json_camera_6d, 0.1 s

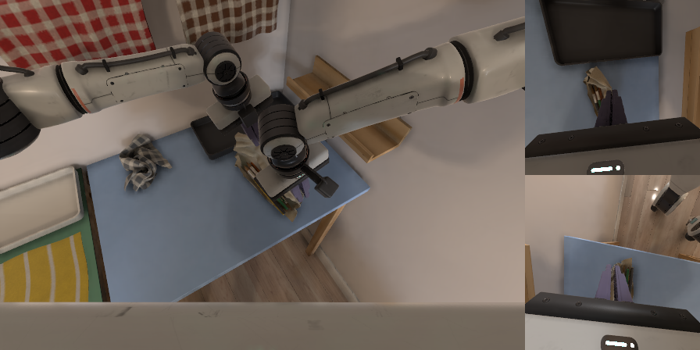R 93 45 552, 26 41 88, -82 57 -2, 7. L -15 -93 606, 22 35 91, 82 -58 3, 2. Base. Head 0 56. Camera 571, 0 -56 -83
{"right": {"position": [0.093, 0.045, 0.552], "rotation": [0.513, 0.711, -0.481, -0.819, 0.574, -0.024], "gripper": 0.007}, "left": {"position": [-0.015, -0.093, 0.606], "rotation": [-0.534, -0.736, 0.416, 0.816, -0.577, 0.026], "gripper": 0.002}, "base": [0.000, 0.000, 0.000], "head": [0.000, 0.976]}

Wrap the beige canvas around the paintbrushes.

{"right": {"position": [0.093, 0.045, 0.552], "rotation": [0.513, 0.710, -0.483, -0.817, 0.576, -0.022], "gripper": 0.006}, "left": {"position": [-0.015, -0.094, 0.604], "rotation": [-0.537, -0.735, 0.414, 0.814, -0.580, 0.025], "gripper": 0.000}, "base": [0.000, 0.000, 0.000], "head": [0.000, 0.976]}
